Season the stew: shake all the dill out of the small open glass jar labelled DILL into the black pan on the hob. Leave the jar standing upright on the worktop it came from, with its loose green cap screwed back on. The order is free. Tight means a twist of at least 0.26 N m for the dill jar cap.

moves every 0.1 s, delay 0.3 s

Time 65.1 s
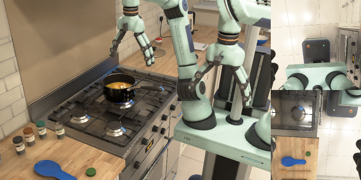C529 R495611525500600500587500451152t500408677i515590678m485590678e548575589 L568613451500600500413500549153t500592677i515409678m485409678e646575479

hold
R498503499501499500500t500504500i500497500m500497500
R494508498503497501500t500507500i500493500m500493500
R487516497507493502500t500510500i500490500m500490500
R481524495511489502500t500510500i500490500m500490500
R474533493514486503500t500509500i500490500m500490500
R470540492517484504500t500507499i500490499m500490499
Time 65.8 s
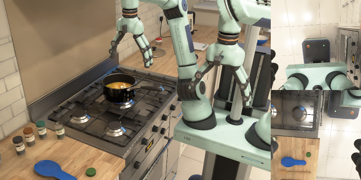C529 R494613525499600503589502454148t500414677i515584679m485584679e547575588 L568613451500600500413500549153t500592677i515409678m485409678e646575479

R468543492518482505500t500506499i500490499m500490499
R467544492518482505500t500506500i500490500m500490500
R467544493518482505500t500507500i500490500m500490500
R467544494518482505500t500508500i500489500m500489500
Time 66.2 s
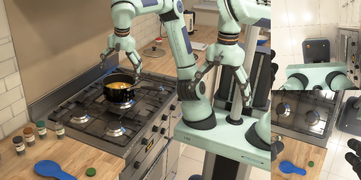C529 R482628523492597524596514475123t500425677i515571678m485571678e541575579 L568613451500600500413500549153t500592677i515409678m485409678e646575479

R467544495518481505500t500508500i500488500m500488500
R467544495518481505500t500508500i500495500m500495500
R467544496518481505500t500508500i500495500m500495500
R467544497518481505500t500509500i500496500m500496500
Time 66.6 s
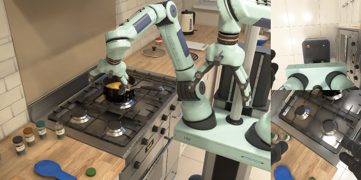C529 R468646520477587545597522506101t500434677i515558678m485558678e532576566 L568613451500600500413500549153t500592677i515409678m485409678e646575479

R467545498518481505500t500498500i500499500m500499500
R467545499518481505500t500505500i500492500m500492500
R467545500517481505500t500499500i500499500m500499500
R467544502517481505500t500504500
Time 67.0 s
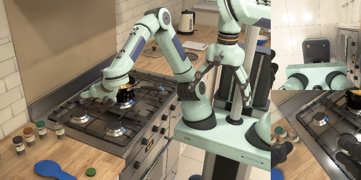C529 R453664519459571557590522538085t500444677i515552678m485552678e523581553 L568613451500600500413500549153t500592677i515409678m485409678e646575479

R467544504518481505500t500504500i500499500m500499500
R467545506517482505500i500501500m500501500
R467544508515484504500e475529476
R467542510512487504500e474531481
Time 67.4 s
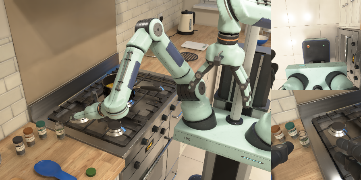C529 R439683520439552560575513565082t500445677i515550678m485550678e515588540 L568613451500600500413500549153t500592677i515409678m485409678e646575479

R471537511508491503500
R476530510504494502500
R483519508502497501500
R490510505
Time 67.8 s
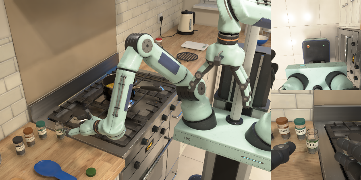C529 R425701523425536555560502580079t500448677i515550678m485550678e504600529 L568613451500600500413500549153t500592677i515409678m485409678e646575479

R496505503
hold
hold
hold
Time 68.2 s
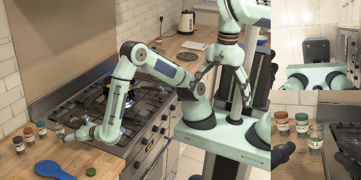C529 R419708526423534554557500582079t500448677i515550678m485550678e499608526 L568613451500600500413500549153t500592677i515409678m485409678e646575479

hold
R497501502t500502500i500498500m500498500
R494502504t500505500i500495500m500495500
R490504507
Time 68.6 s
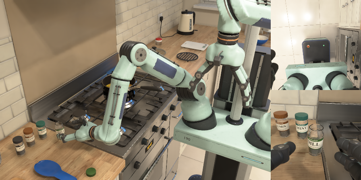C529 R419708526423534553557500582079t500448677i515550678m485550678e499608526 L568613451500600500413500549153t500592677i515409678m485409678e646575479

R486506509t500505500i500495500m500495500
R482508512t500505500i500495500m500495500
R481508513i500497500m500497500
R483507511t500513498i500490499m500490499e491507508
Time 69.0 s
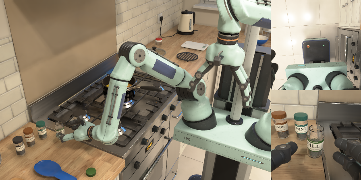C529 R415710528423534553557500582071t500452677i515546678m485546678e498609526 L568613451500600500413500549153t500592677i515409678m485409678e646575479

R488505509t500502500i500498500m500498500
R493503505t500503500i500496500m500496500
R496501502t500503501i500496501m500496501
Ri500495500m500495500
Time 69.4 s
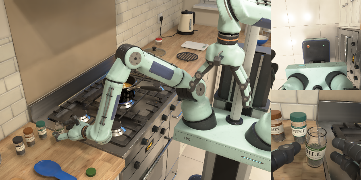C529 R408713533423534554557500582054t500461676i515539678m485539678e494612528 L568613451500600500413500549153t500592677i515409678m485409678e646575479

Rt500505500i500495500m500495500
Rt500505500i500495500m500495500
Rt500505500i500495500m500495500
Rt500505500i500495500m500495500
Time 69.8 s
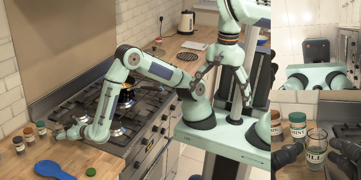C529 R406713534423534553557500582047t500464677i515535678m485535678e493613529 L568613451500600500413500549153t500592677i515409678m485409678e646575479

Rt500501500i500495500m500495500
Rt500509497i500493498m500493498
Rt500520493i500486496m500486496
Rt500530488i500479493m500479493
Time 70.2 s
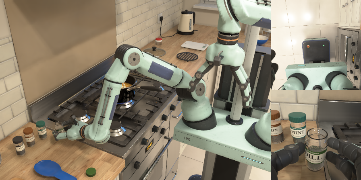C529 R407713534423534553557500582039t500469677i515530678m485530678e493613529 L568613451500600500413500549153t500592677i515409678m485409678e646575479

Ri500479493m500479493
Rt500529488i500478492m500477492
Rt500528489
hold
